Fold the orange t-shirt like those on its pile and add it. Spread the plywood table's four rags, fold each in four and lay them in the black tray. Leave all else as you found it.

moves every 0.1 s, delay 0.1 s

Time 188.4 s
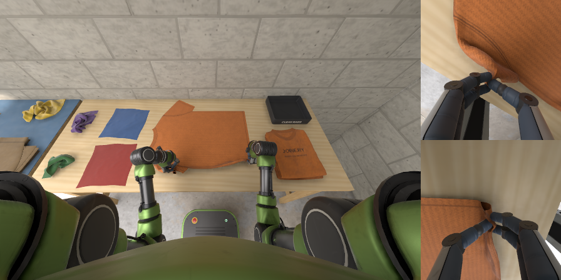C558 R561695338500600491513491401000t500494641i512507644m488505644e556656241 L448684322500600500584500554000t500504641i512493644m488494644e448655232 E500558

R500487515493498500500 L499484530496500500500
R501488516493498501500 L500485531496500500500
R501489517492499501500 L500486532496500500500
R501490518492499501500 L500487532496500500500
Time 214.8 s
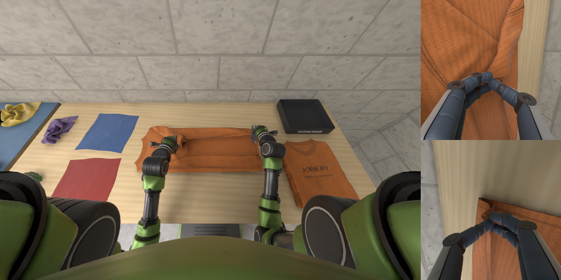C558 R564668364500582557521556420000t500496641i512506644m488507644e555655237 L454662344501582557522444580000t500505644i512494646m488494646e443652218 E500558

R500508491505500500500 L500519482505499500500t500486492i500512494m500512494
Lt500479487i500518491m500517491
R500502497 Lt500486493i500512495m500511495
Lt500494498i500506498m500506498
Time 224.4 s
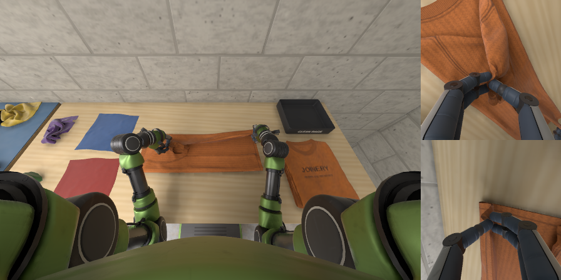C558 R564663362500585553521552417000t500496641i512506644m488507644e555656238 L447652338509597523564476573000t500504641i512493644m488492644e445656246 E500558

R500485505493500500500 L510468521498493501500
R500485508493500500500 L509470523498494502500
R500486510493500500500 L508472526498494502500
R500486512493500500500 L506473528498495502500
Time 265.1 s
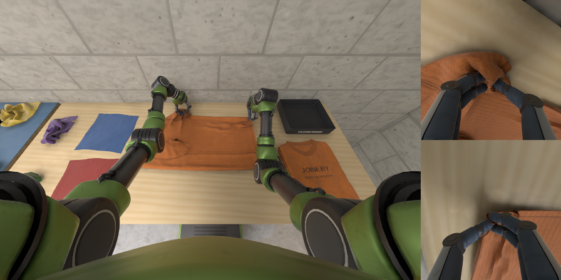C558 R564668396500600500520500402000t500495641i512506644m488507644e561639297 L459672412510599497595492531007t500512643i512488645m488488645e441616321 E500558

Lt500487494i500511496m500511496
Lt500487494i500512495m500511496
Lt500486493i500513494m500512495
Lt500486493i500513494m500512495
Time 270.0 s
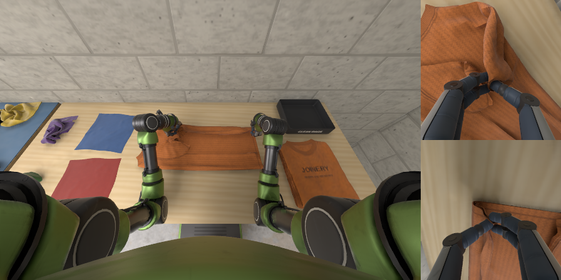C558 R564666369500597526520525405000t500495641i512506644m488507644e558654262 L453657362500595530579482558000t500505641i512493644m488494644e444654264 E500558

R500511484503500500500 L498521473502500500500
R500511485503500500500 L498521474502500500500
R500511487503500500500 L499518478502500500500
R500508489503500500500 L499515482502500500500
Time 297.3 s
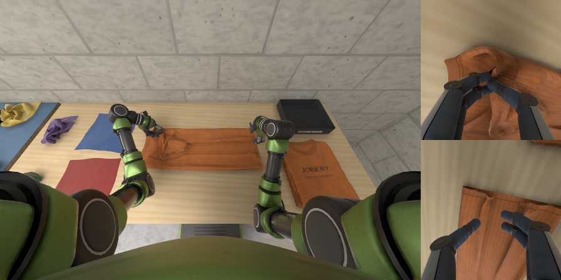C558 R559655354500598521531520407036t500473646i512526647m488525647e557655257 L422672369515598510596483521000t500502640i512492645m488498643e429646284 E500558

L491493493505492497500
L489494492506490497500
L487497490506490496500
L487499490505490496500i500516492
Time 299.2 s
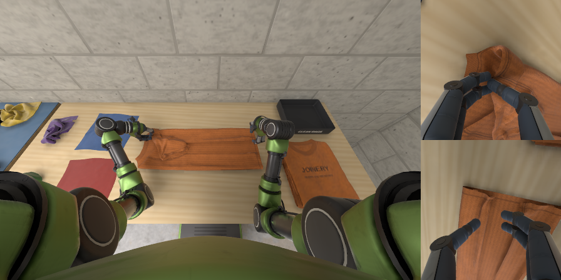C558 R559655354500598521531520407036t500473646i512526647m488525647e558655257 L413671364520595524589472537000t500502640i512492645m488498643e428650274 E500558

hold
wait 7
Lt500493497i500511495m500505498
L500498499t500505503i500501500m500495502
Lt500512505i500495501m500489503
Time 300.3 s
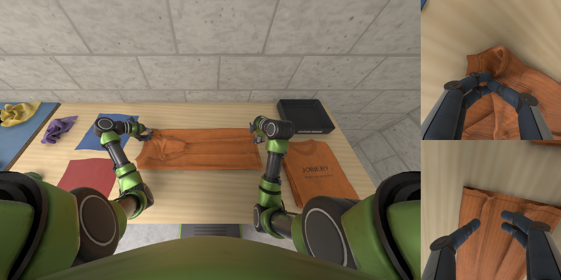C558 R559655354500598521531520407036t500473646i512526647m488525647e558655257 L412671363520595524589472537000t500503640i512492645m488498643e428649274 E500558

L499498499t500515505i500492501m500488503
L499497499i500491501m500490502
L499497499m500494501
L499497498t500504500i500495500m500495500
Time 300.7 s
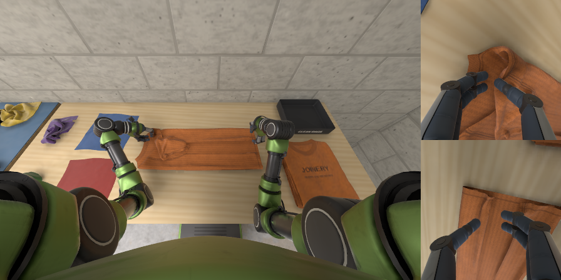C558 R559655354500598521531520407036t500473646i512526647m488525647e558655257 L412671363520595524589472537015t500517646i512485646m488485646e428649274 E500558

L498497498t500504500i500495500m500495500
L498496498t500504500m500495500
L497496498t500504500i500496500m500495500
L496495498t500504500i500496500m500496500
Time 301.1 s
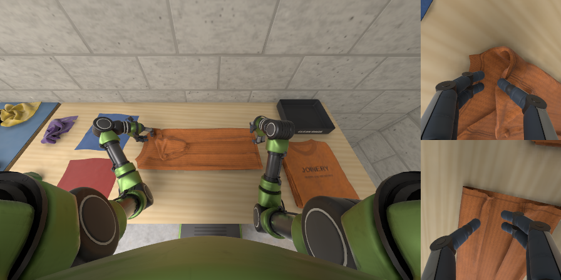C558 R559655354500598521531520407036t500473646i512526647m488525647e558655257 L411670363520595524589472537023t500521646i512480646m488481647e428649274 E500558

L496494498t500504500i500496500m500496500
L497492498500499501500t500504500i500496500m500496500
L498490497500497502500t500504500i500496500m500495500
L500483495499493504500t500504500i500496500
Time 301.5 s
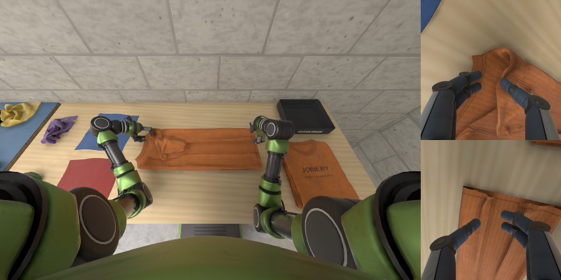C558 R560655354500598521531520407036t500473646i512526647m488525647e558655257 L410668363519595524589473537034t500526646i512475646m488475647e427649274 E500558

L503476493499489506500t500504500i500496500m500496500
L505469493499487507500
L506467493499487507500i500498500m500498500
L505470493499489506500
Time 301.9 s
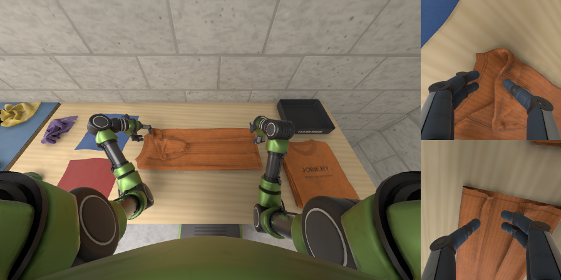C558 R560655354500598521531520407036t500473646i512526647m488525647e558655257 L410663361512596524586477545041t500530646i512472646m488471647e429650273 E500558

L505476494499492504500
L503485496
hold
hold
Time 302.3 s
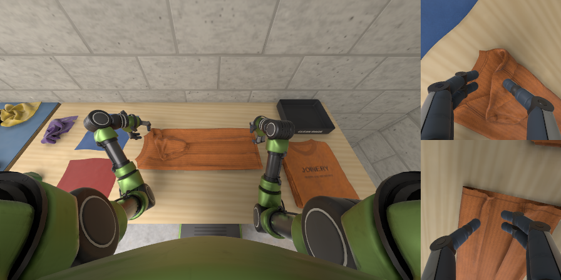C558 R559655354500598521531520407036t500473646i512526647m488525647e557655257 L411655360505597524582482554043t500530646i512471646m488471647e430650273 E500558

hold
hold
R501497499 L501496499
R501490499e500491501 L501489499e500491501
R501481499e500482501 L500480499e500482501
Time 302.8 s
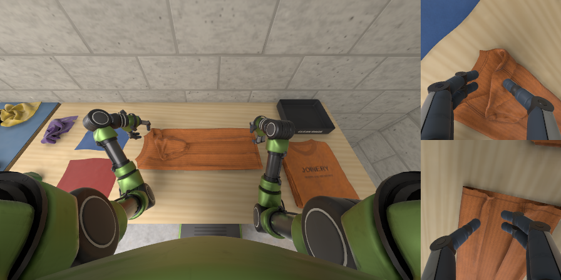C558 R560655354500598521531520407036t500473646i512526647m488525647e558655257 L411654360504597524582483555043t500530646i512471646m488471647e430650274 E500558

R500473499e500474501 L500473499e500474500
R500473499e500471499 L500473499e501472499
R500478499e500476499 L500478499e501477499
hold
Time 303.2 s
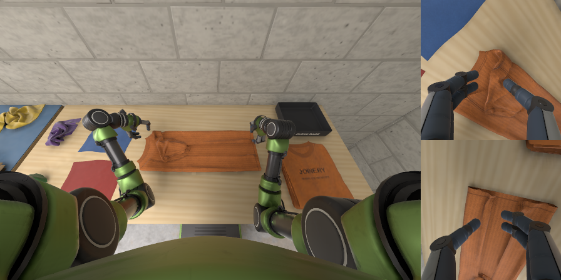C558 R560655354500598521531520407036t500473646i512526647m488525647e558656257 L411653360504597524582483555043t500530646i512471646m488471647e429651274 E500558

hold
hold
hold
hold
B499502496
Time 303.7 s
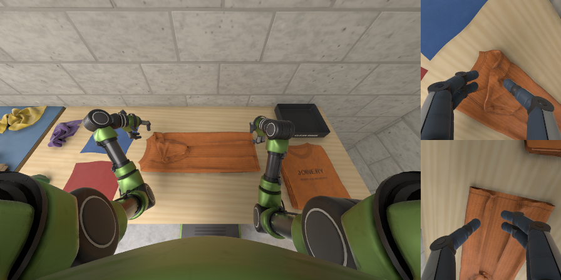C558 R560655354500598521531520407036t500473646i512526647m488525647e558655257 L411654360504597524582483555043t500530646i512471646m488471647e430650273 E500558

B498507487
B496512476
B494518466
B492523456
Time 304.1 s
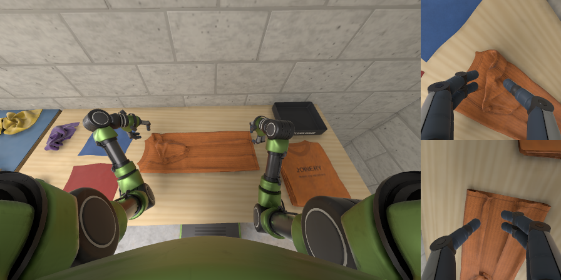C558 R559655354500598521531520407036t500473646i512526647m488525647e557655256 L411654360504597524582483555043t500530646i512471646m488470647e429650273 E500558

B491528447
B491532439
B490535433
B489538427
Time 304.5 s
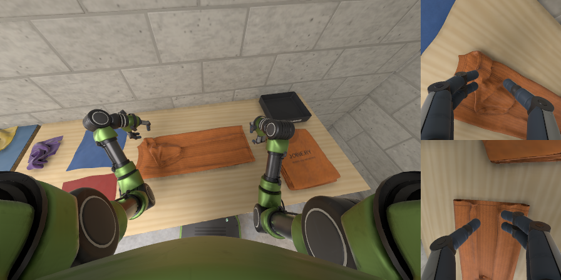C558 R559655354500598521531520407036t500473646i512526647m488525647e557655257 L411654360504597524582483555043t500530646i512471646m488470647e429650274 E500558

B489540423
B489542420
L500500499 B488542420
B488542421
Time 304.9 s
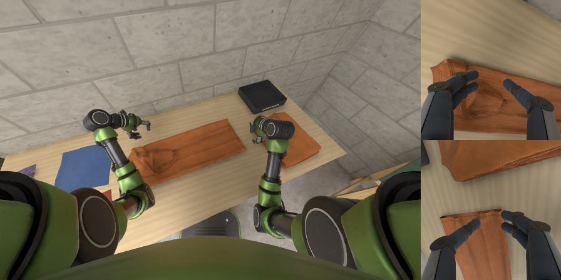C558 R559655354500598521531520407036t500473646i512526647m488525647e557655257 L411654360504597524582483555043t500530646i512471646m488470647e429650274 E500558

B489540423
B490539426
B490536431
B490533437
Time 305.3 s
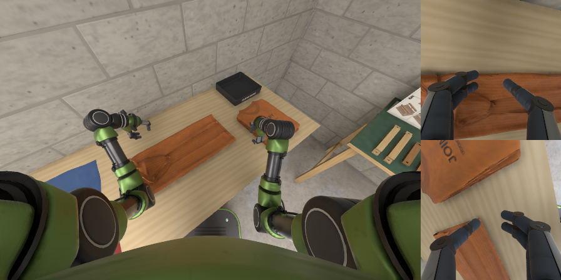C558 R560655354500598521531520407036t500473646i512526647m488525647e558655257 L411654360505597524582483555043t500530646i512471646m488470647e430650274 E500558

B491528445
B493524454
B494519463
B496513473
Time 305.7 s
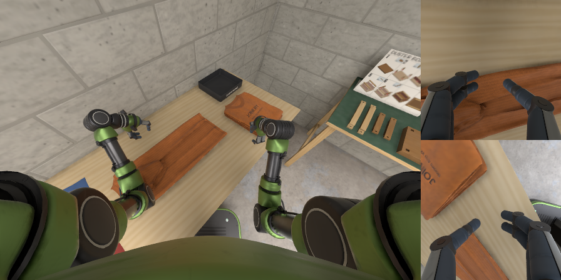C558 R560655354500598521531520407036t500473646i512526647m488525647e558655257 L411654360505597524582483555043t500530646i512471646m488470647e430650274 E500558

B497507484
hold
hold
hold
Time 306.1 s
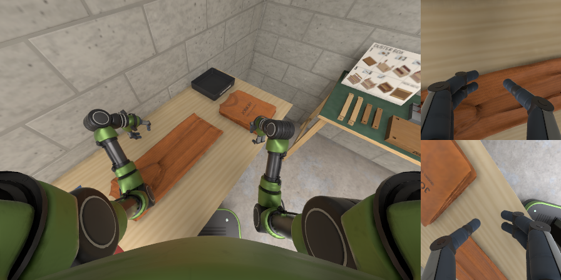C558 R560655354500598521531520407036t500473646i512526647m488525647e558655257 L411654360505597524582483555043t500530646i512471646m488470647e430650274 E500558

hold
hold
R502500501500498497500 L500500501
R505501503501495493500 L502501504499499500500
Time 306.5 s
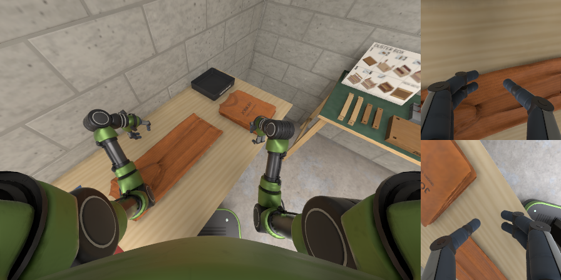C558 R559655354500598521531520407036t500473646i512526647m488525647e557655257 L411654360505597524582483555043t500530646i512471646m488470647e430650273 E500558

R510502507501491488500 L504502507499499499500
R512503510502488484500m500501500 L505503510498498499500
R514502513502486481500 L505503512498498499500
R514501514502485480500 L505503513498498499500
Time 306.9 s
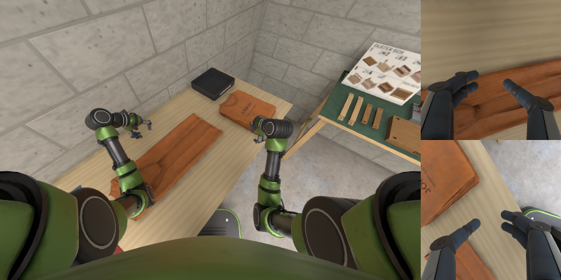C558 R562656357511597522542516411036t500473646i512526647m488526647e557655258 L412655362505597522581483556043t500530646i512471646m488470647e429649275 E500558

R514500514502484479500 L505504513498498499500
R513499514502484479500 L505504513498498499500
R512498515502484479500 L506504512498498499500
R511497516502484480500i500501500 L506503512498498499500
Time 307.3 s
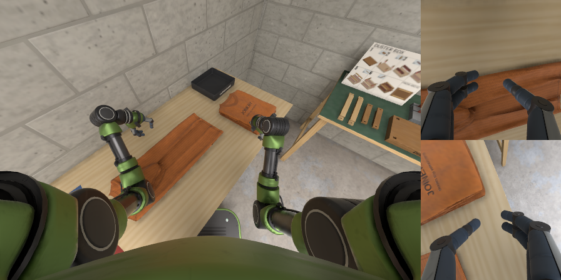C558 R567656361526593527557508418036t500473646i512526647m488526647e557654260 L413656366506598520580483558043t500530646i512471646m488470647e429648278 E500558

R510497517501484480500 L506504512498498499500
R509496517501484480500 L507504513
R507496517501484480500 L507504512498498499500
R506494517501483480500 L507503512
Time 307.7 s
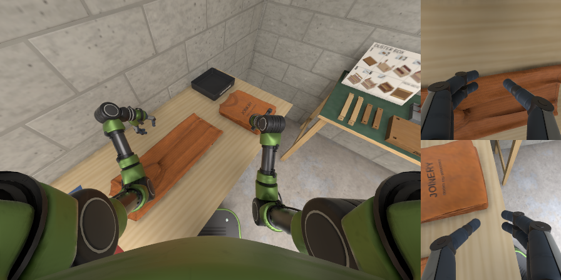C558 R570655366540585534571494429037t500473646i512527647m488526647e557654263 L415658370506598518578484560043t500530646i512471646m488470647e429647280 E500558

R505494518501483480500 L507503512498498499500
R504493518501483481500t500499500 L507504512498498500500
R503493518501483481500 L508504512498498500500
R501493518501483481500 L508504512498498500500
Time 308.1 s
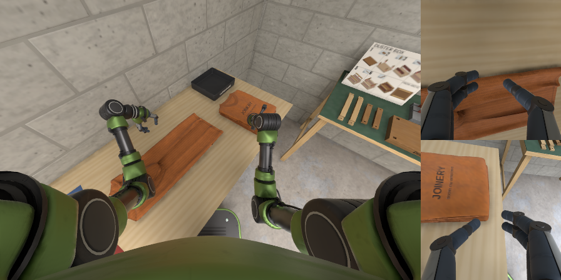C558 R572653372551575543579479443037t500473646i512527647m488526647e557653265 L417659374507598516577485562043t500530646i512471646m488470647e430646283 E500558

R499493518501482481500 L508503512499498499500
R498492519500482481500 L508503511499498499500
R497492519500482481500 L508504511498498499500
R496492519500482481500m500501500 L508504511498498500500
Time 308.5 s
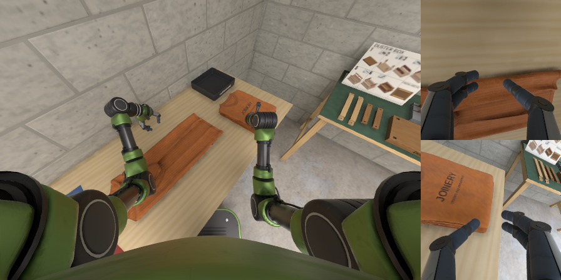C558 R572651379556563553583462458038t500472646i512527647m488526647e556653267 L420661378507599514576485564043t500530646i512471646m488470647e430645286 E500558

R494493519500482481500 L508503511498498500500
R493493518500482481500 L509503511498498500500
R491492518500482481500 L509503511
R490492518500482481500 L509504511499498500500
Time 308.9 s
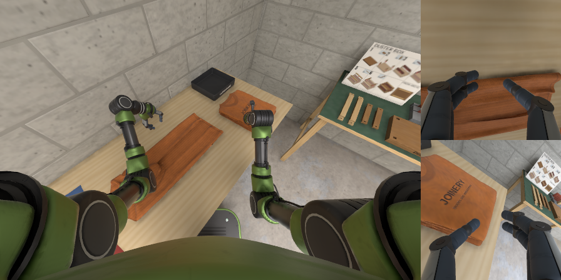C558 R571649385557552564579445475038t500472646i512527647m488527647e555652269 L422662382507599512574487566043t500530646i512471646m488470647e431644288 E500558

R489493518500482482500 L509503511499498500500
R487494517499482482500t500499500i500501500 L510503510498498500500
R486495516499482482500 L510503510498498500500
R485494516499482482500 L510503510
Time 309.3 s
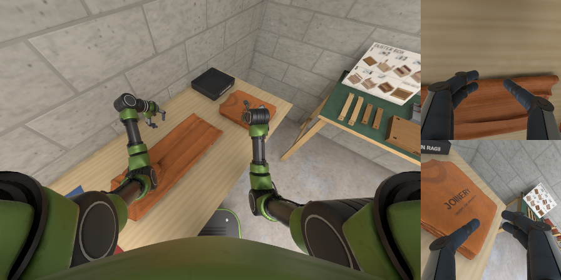C558 R567646392552540576568427492038t500472646i512527647m488527647e554651272 L425664386507599510573488568043t500530646i512471646m488470647e432642292 E500558

R484495516499481482500 L510504510498498500500
R483495515499481482500 L510503510
R482497514498481482500 L510503510498498500500
R481498514498481482500m500501500 L510503510t500501500i500499500
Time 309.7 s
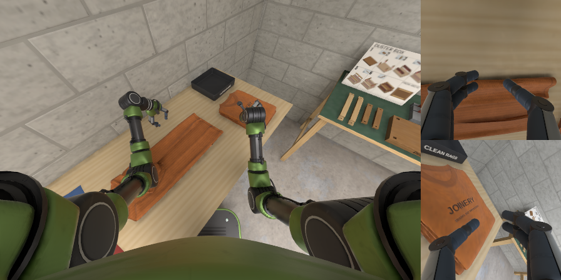C558 R562645397544532584555417503039t500471646i512527647m488527647e554651274 L428665389507599508571490569043t500530646i512471646m488470647e433641293 E500558

R480498513498481482500 L511503509499499500500
R479498512498481483500 L511503509499499500500
R479499511498481483500 L511503509499498500500
R478500510498481483500 L511503509498498501500
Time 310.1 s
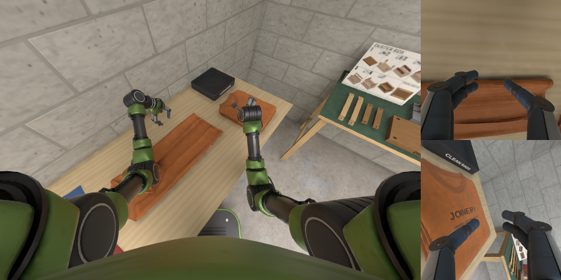C558 R556644402531527591536408515040t500471646i512527647m488528647e553650276 L431666392507600506571491570044t500531646i512470646m488470647e434640296 E500558

R478502510498481483500 L511503509
R478502509498481484500 L511502508
R484501506498486488500 L508501505499499500500
hold
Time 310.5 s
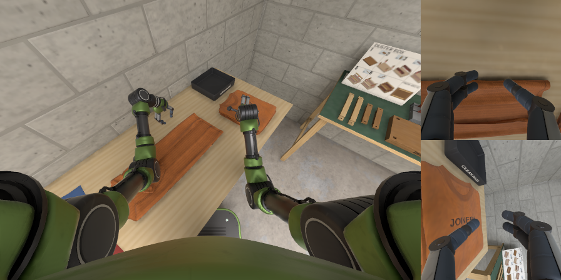C558 R547645406515525596512403523040t500471646i512527647m488528647e552649278 L435667395506600505569493572044t500531646i512470646m488470647e435638299 E500558

hold
hold
hold
hold
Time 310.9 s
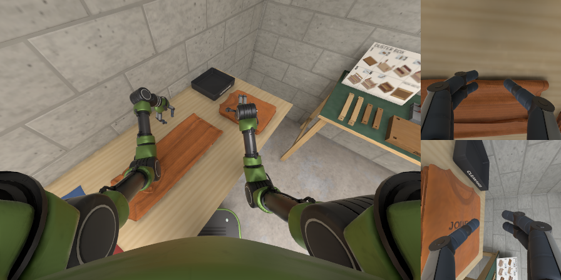C558 R546645406512525596507403524040t500471646i512527647m488528647e551649279 L436668396506600504569493572044t500531646i512470646m488470647e435638299 E500558

R493501501499494495500i500501500 L503500502
R486503503499488490500 L507502505499499500500
R480504504498484486500 L510502507
R478505505497482484500 L511503508499498501500
R477506504497481483500 L512503508499498501500
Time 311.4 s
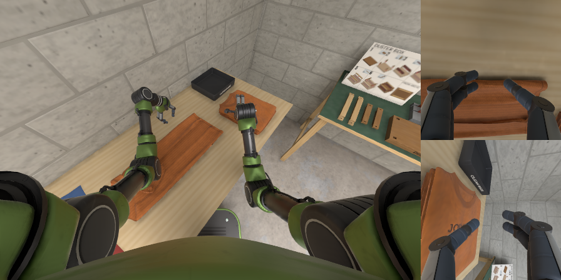C558 R541646407503526597494404526040t500471646i512528647m488528647e551649280 L437668397506600503568494573044t500531646i512470646m488470647e436637301 E500558

R476507503497480483500t500499500m500501500 L512503508
R477508501496480483500 L512502508499499501500
R477509500496480483500 L512502507499499501500
R478509499496480484500 L513502507
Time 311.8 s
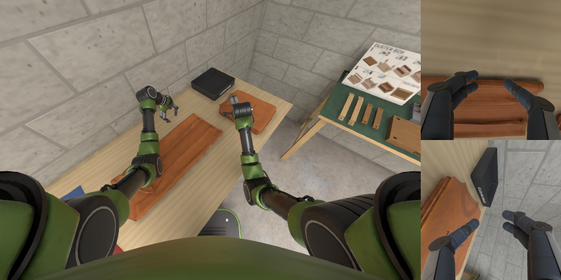C558 R534648409488531594471408526041t500470646i512528647m488529647e549648282 L441669400505600502567495574044t500531646i512470646m488470647e438635303 E500558

R478510499496480484500 L513503507499499501500
R479510498496481484500 L513502507499499501500
R479510497496481484500i500501500 L512502507499499501500
R480511495496480484500 L513502506499499500500
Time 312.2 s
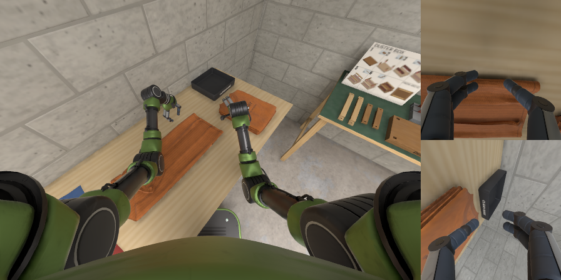C558 R527651408475537590452415522041t500470646i512528647m488529647e548647283 L444670402504600501567497575044t500531646i512470646m488470647e439634304 E500558

R481512494495480484500 L513503506499499500500
R482512494495480484500 L513502506499498501500
R483512493495480484500 L513502506
R484513493495480484500 L513502506499499501500
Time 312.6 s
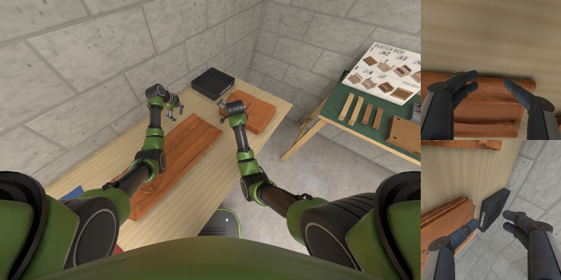C558 R520655407464547581434426514042t500470646i512529647m488529647e547646285 L448672404503600499566498575044t500531646i512470646m488470647e441632306 E500558

R485513491495480484500t500499500 L514502505499499501500
R486513490495480484500 L514502505499499501500
R487513490495480484500 L513502505499499501500
R488512490494480485500 L513501505
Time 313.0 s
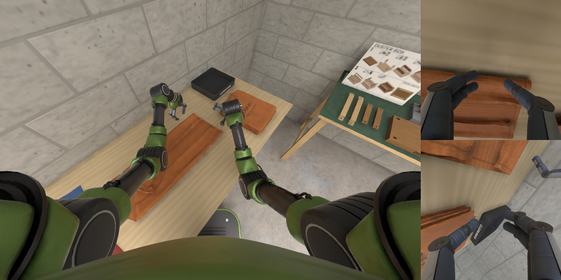C558 R515660404457558569421439502042t500470646i512529647m488529647e545645286 L452672406502600498565500576044t500531646i512470646m488470647e443631308 E500558

R489513489494480485500 L514501505499499501500
R491512489494480485500 L514502504
R492513488494480484500m500501500 L514502504
R493512487494480484500 L514502504500499501500
